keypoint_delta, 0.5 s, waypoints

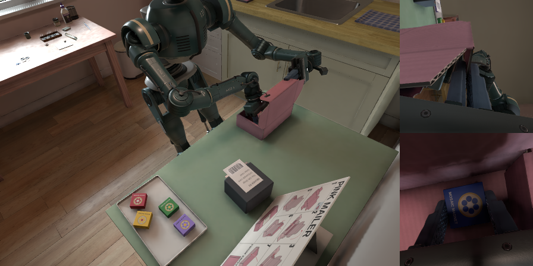R 221 761 784, 32 89 -32, -70 -1 -71, 48. L 313 599 868, -71 1 -70, -23 -95 23, 4. Base. Camera 783, -5 71 70, 100 7 0

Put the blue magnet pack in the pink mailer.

R500501500509500510489499490 L498486502507467492493533508 B500500500
